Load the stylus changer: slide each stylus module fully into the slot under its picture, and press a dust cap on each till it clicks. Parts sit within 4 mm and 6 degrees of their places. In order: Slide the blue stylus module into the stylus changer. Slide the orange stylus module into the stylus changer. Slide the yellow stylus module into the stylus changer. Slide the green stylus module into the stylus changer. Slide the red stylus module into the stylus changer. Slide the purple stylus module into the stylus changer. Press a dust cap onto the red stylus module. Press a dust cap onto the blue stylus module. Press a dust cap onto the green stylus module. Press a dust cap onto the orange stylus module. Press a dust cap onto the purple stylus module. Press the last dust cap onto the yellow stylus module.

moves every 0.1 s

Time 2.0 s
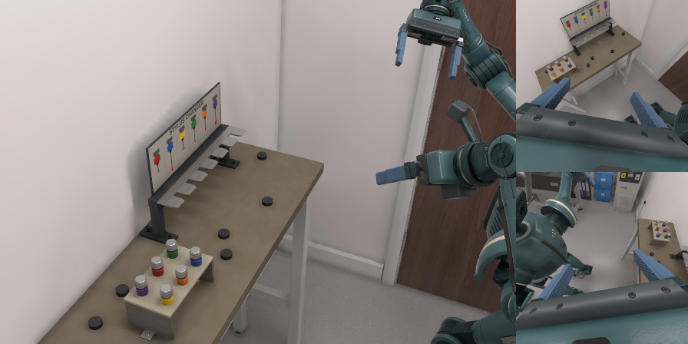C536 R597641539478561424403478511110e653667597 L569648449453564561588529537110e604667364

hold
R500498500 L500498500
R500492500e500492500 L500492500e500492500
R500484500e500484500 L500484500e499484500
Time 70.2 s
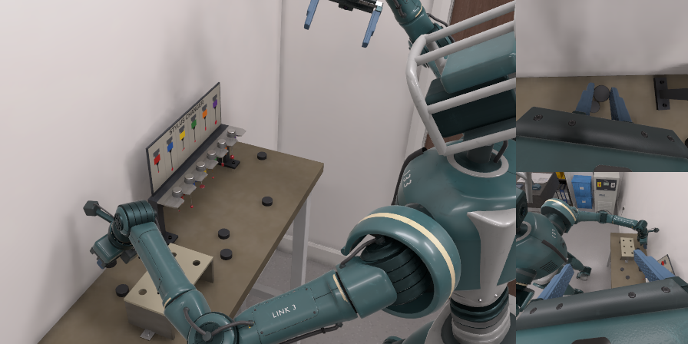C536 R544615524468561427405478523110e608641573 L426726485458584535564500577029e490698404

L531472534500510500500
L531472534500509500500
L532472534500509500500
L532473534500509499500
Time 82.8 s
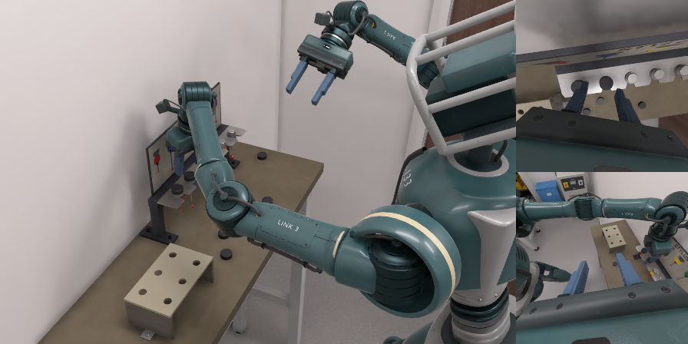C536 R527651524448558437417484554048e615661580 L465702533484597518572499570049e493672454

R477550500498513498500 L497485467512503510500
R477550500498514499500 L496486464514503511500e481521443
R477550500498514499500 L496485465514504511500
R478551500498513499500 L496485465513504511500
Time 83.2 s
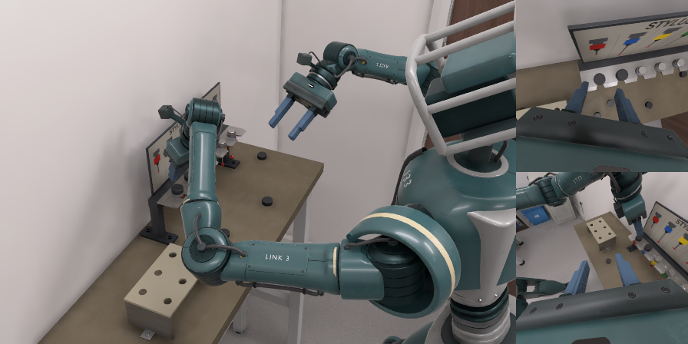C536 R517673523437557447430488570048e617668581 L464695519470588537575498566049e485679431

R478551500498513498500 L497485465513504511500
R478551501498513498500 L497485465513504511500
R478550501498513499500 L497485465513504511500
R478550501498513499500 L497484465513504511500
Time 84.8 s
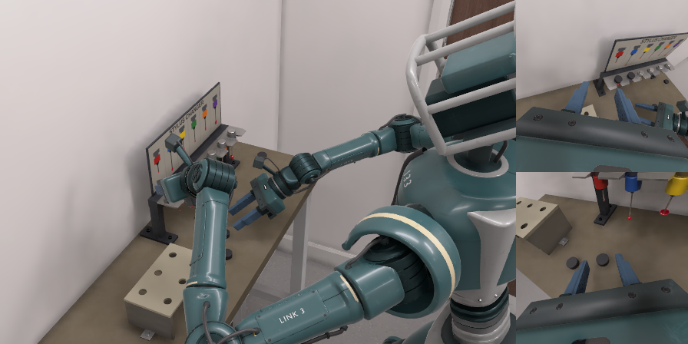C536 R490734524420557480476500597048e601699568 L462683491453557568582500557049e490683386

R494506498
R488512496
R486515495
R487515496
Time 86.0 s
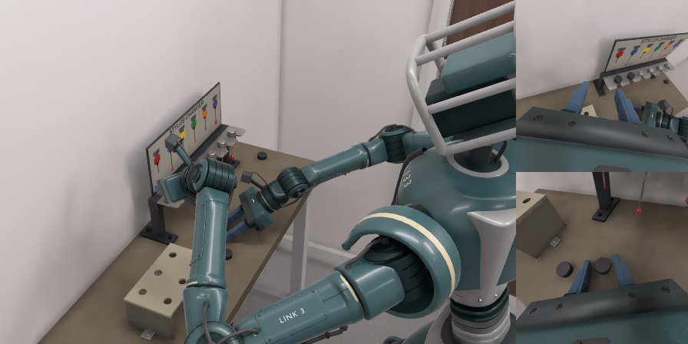C536 R483743521420557480476500597034e595704562 L462683492453557568582500557049e490683386

R500500500500500500466
hold
hold
R500498500
R500487501500501500500
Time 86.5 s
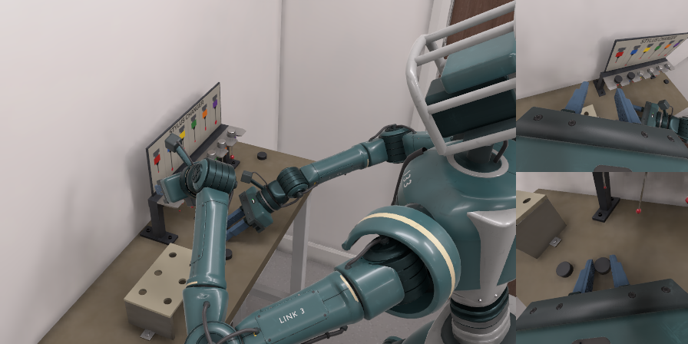C536 R483743521420557480476500597028e595703562 L462683492453557568582500557049e490683386

R500473504500503500500
R501463515500507500500e502484510
R503459527500510500500
R504459536500511500500
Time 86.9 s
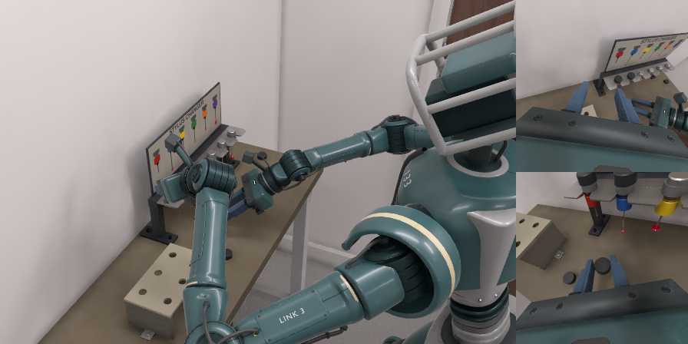C536 R483728527419557488485500599028e596698566 L462683491453557568582500557049e490682386

R505462540500510500500
R503463542500510500500
R500465544500510500500
R494470547500511500500
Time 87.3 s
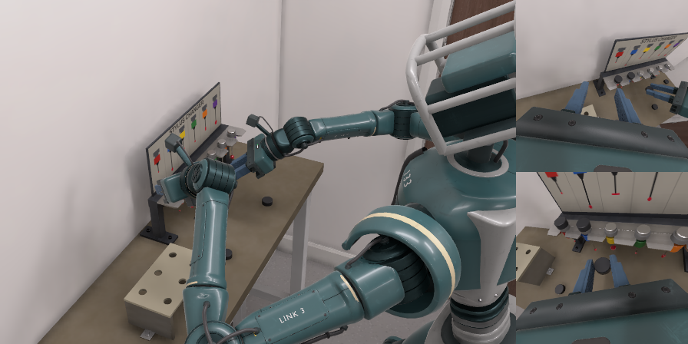C536 R485713545418557500500500600028e600690571 L462683492453557568582500557049e490683386

R489476546500511500500e494482503
R487483538500510500500
R488491526500507500500
R493497514500504500500
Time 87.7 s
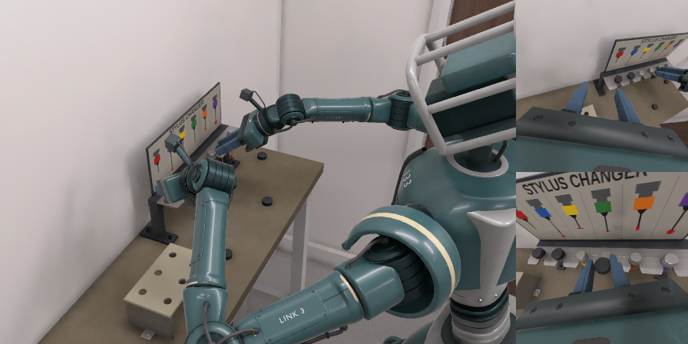C536 R480705561419557511514501599028e597685572 L462683491453557568582500557049e490683386

R497499505
hold
hold
R494501500
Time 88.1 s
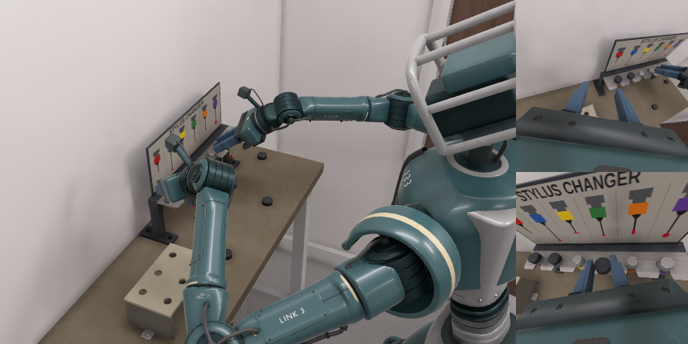C536 R479705562419557512515501599028e597684571 L462683492453557568582500557049e490683386

R488502501
R488504502
R491506502
R496507500
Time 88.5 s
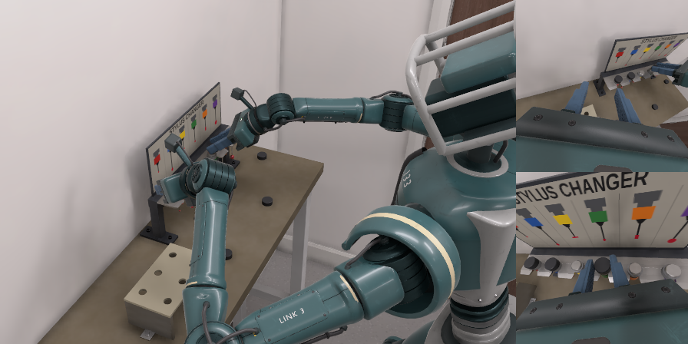C536 R474706563419557512515501599028e593685569 L462683491453557568582500557049e490683386

R499508500
R500509500
R500511500
R501515500
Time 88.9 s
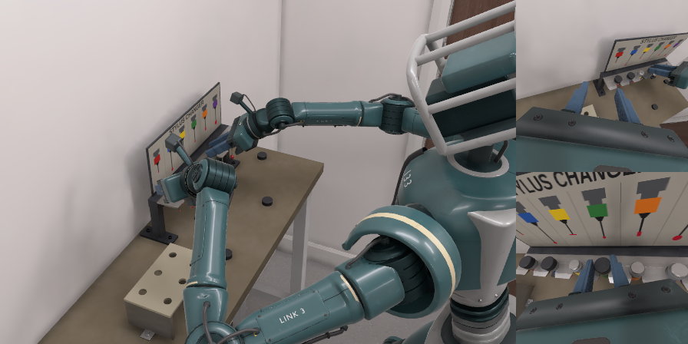C536 R474709563418556512515501599028e593686569 L462683491453557568582500557049e490683386

R501516500
R501517500
R501515500
R501510500
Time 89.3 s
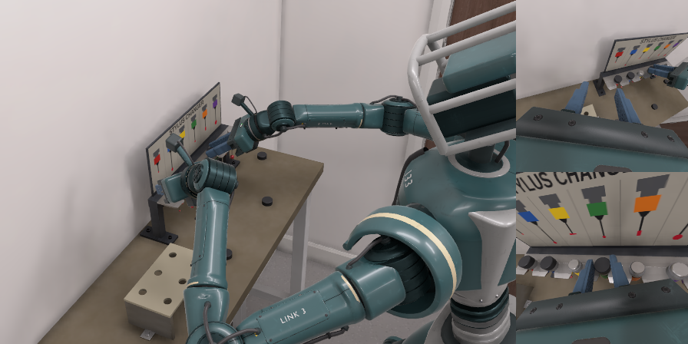C536 R474709563417555512515500599028e593687569 L462683491453557568582500557049e490683386

R501504500
R500499500
R500495500
R500494500 L500500500
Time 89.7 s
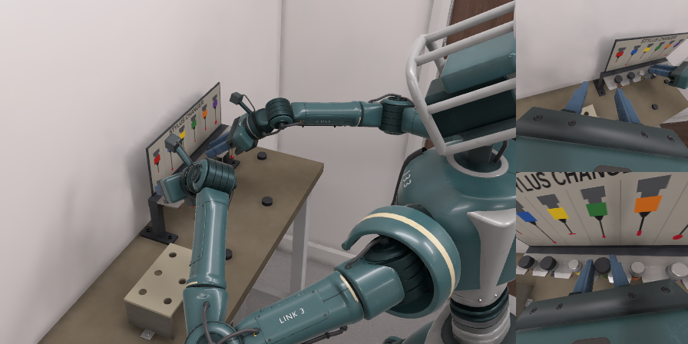C536 R474709563419558512515501599028e593686569 L462683492453557568582500557049e490683386

hold
hold
R500497500
R500499500501500501514
R500500500
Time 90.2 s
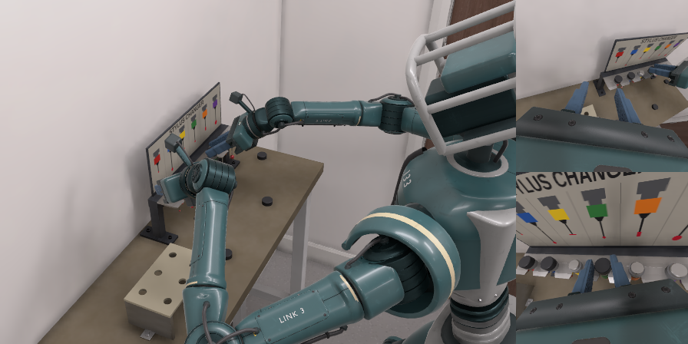C536 R474708563419557512515500599034e592686569 L462683492453557568582500557049e490683386

hold
hold
R502501500500500500505
R510495498
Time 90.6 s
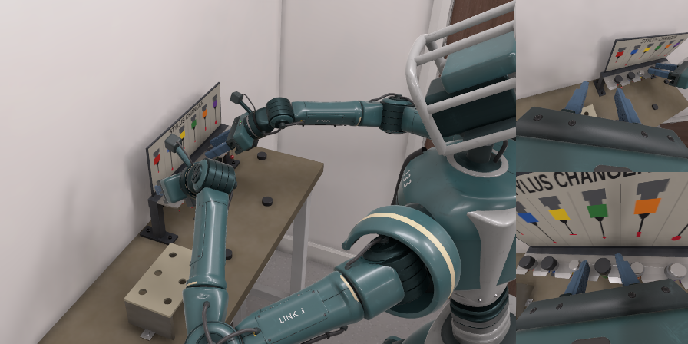C536 R475708563419557512515500599047e593686569 L462683491453557568582500557049e490683386

R520491497
R529500495500497500500
R535513493499494499500
R538525492499493499500e537507513
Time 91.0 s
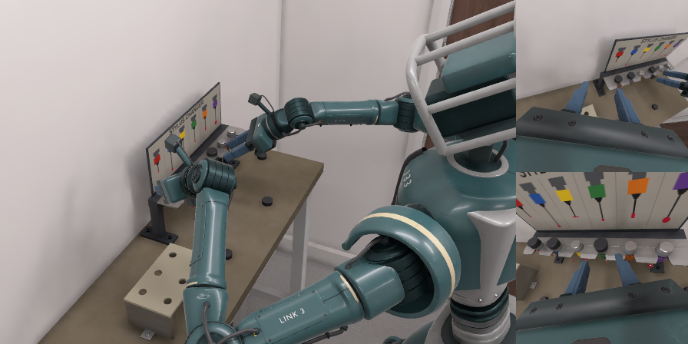C536 R486709561419557509511500599047e603687574 L462683491453557568582500557049e490683386

R539531492500492499500e539508511
R540534492500491499500
R539534491500491499500
R539534491500492499500
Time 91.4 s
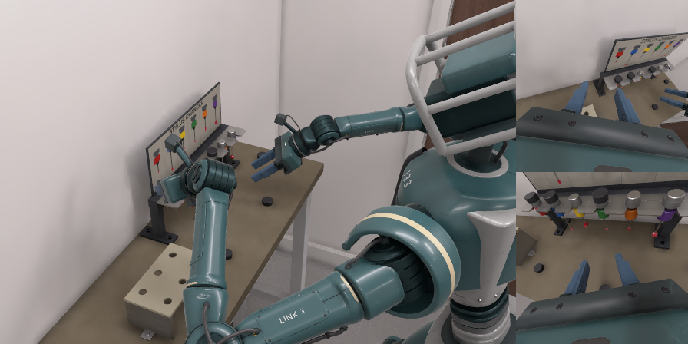C536 R502722558419558499499500600047e620691577 L462683491453557568582500557049e490683386

R537532492500492499500
R530526494500493499500
R521518495500495499500
R511509497
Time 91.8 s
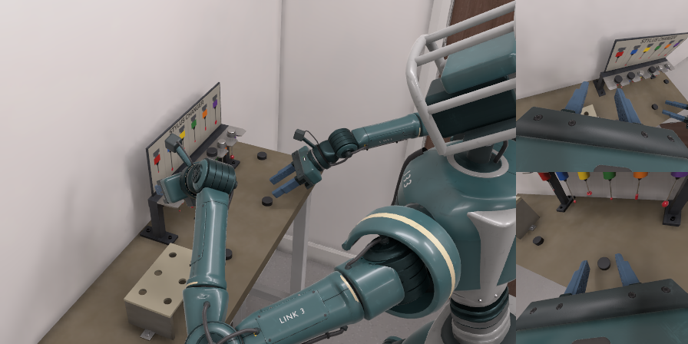C536 R516734555420559492489500599047e632693578 L462683491453557568582500557049e490683386

hold
hold
hold
hold
R494507500
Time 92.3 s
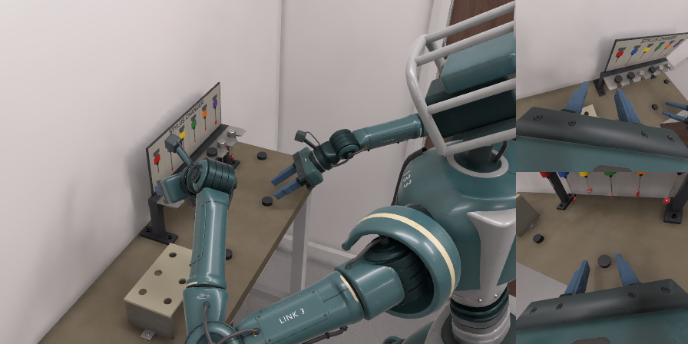C536 R516734555420559492489500599047e633693578 L462683491453557568582500557049e490683386

R489513499
R487516499
R489515499
R492514499e491504498
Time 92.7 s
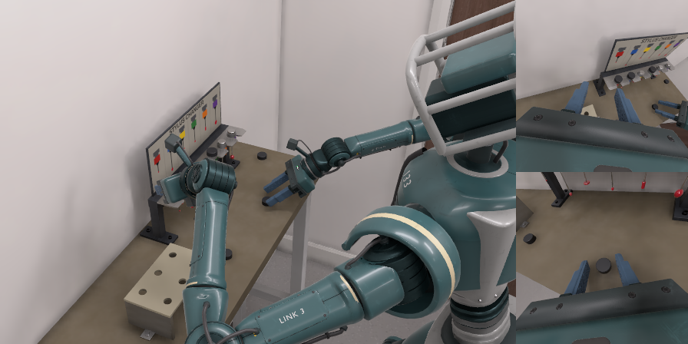C536 R511741554420560491489500599047e628697576 L462683491453557568582500557049e490683386

R495511500
hold
R500502499
hold
R500500500500500500460
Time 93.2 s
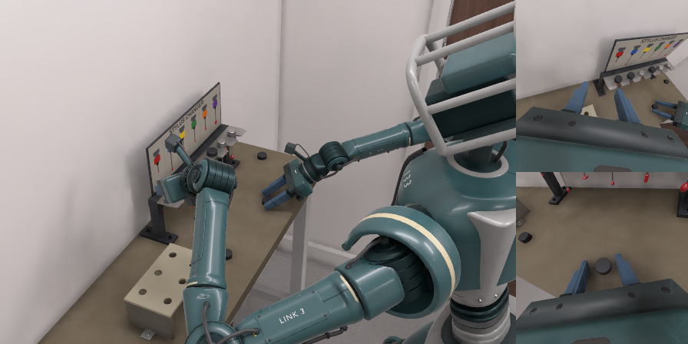C536 R510743554420559491489500599047e626698576 L462683491453557568582500557049e490683386

R500500500500500500460
R500500500500500500460
R500500500500500500463
hold
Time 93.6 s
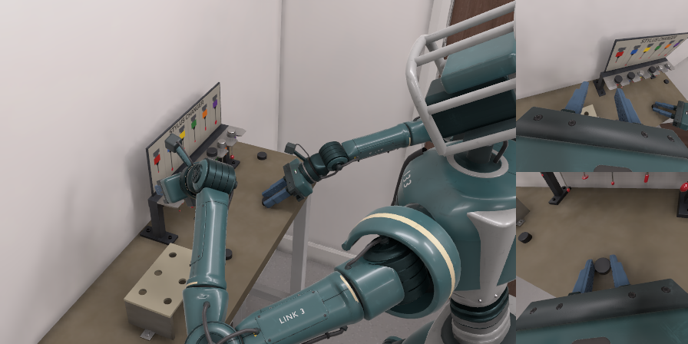C536 R510743554420559491489500599029e626698576 L462683491453557568582500557049e490683386

hold
R500494501
R499482501500501500500
R496470504500503500500
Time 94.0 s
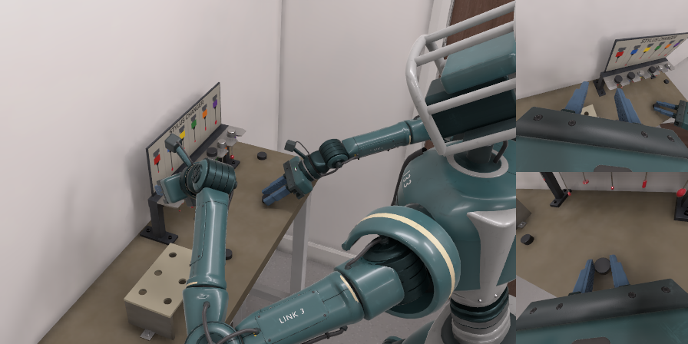C536 R510740554420559492490500599028e627696576 L462683492453557568582500557049e490683386

R492461509500506500500
R486456515500507500500
R481456519500507500500e483482504
R478459522500507500500e480481503
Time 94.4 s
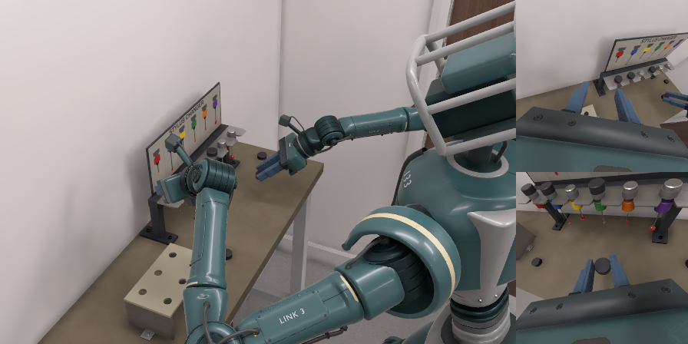C536 R504722560420559499499500600028e622690578 L462683491453557568582500557049e490683386

R475462523500507500500e477483501
R472467525500508500500e472486498
R468472526500508500500e468488495
R469480523500507501500e470488494
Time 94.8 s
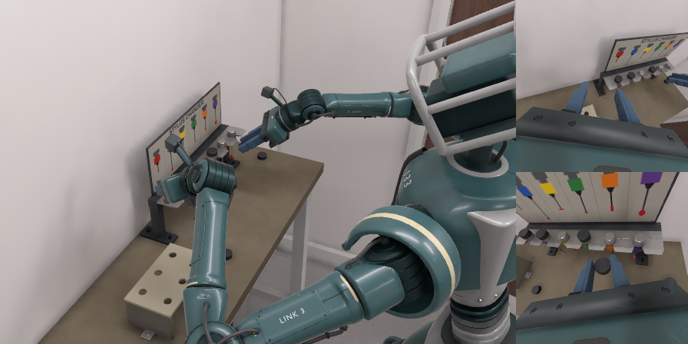C536 R493708570420560508510500600028e611684577 L462683491453557568582500557049e490683386

R475489517501505501500e476492494
R485495511501504500500e485497495
R494499505
hold
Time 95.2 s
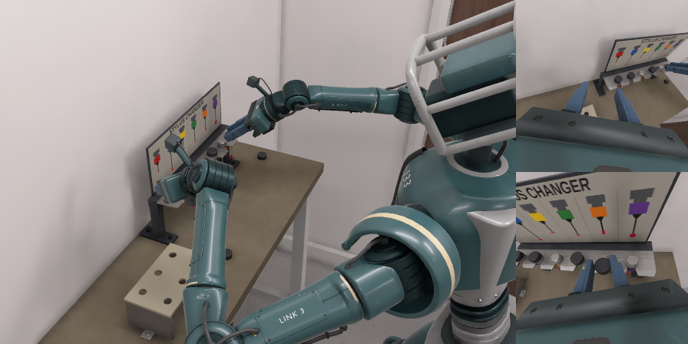C536 R485704575421560512515500599028e603682575 L462683492453557568582500557049e490683386

R500501500
hold
R496501500
R490502501
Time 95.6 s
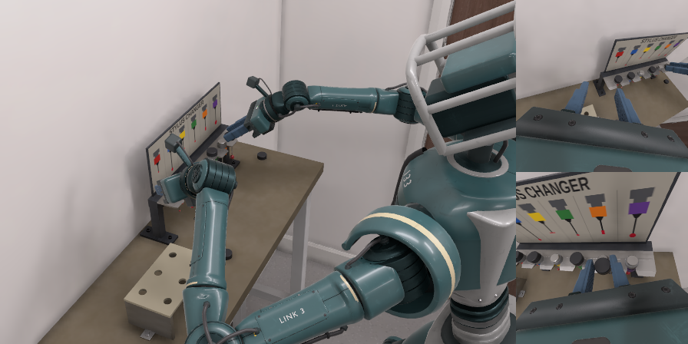C536 R485705576421560513516500599028e603682575 L462683491453557568582500557049e490683386

R487503502
R488504502
R493506502
R497507501
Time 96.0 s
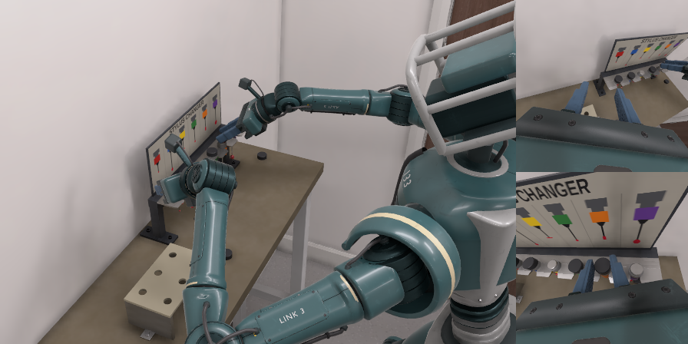C536 R480707576421560512515500599028e598682573 L462683491453557568582500557049e490683386

R499509500
R500511500
R501513500
R501515500
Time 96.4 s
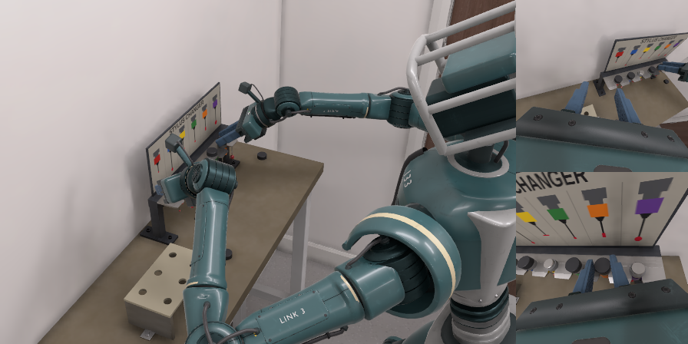C536 R480709576420558513515500599028e599684572 L462683491453557568582500557049e490683386

R501518500
hold
R500514500
R500507500
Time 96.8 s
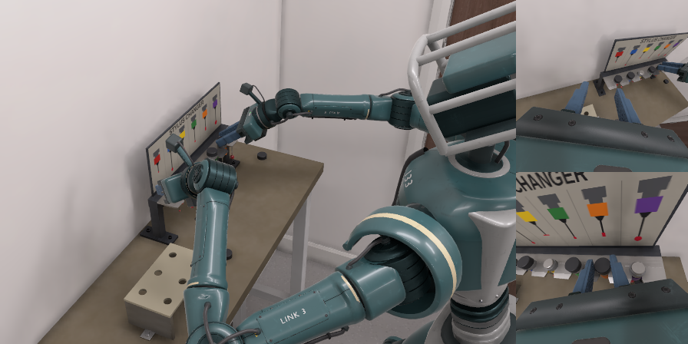C536 R480709576419557513515500599028e599685573 L462683491453557568582500557049e490683386

R500502500
R500497500
R500495500
R500495500
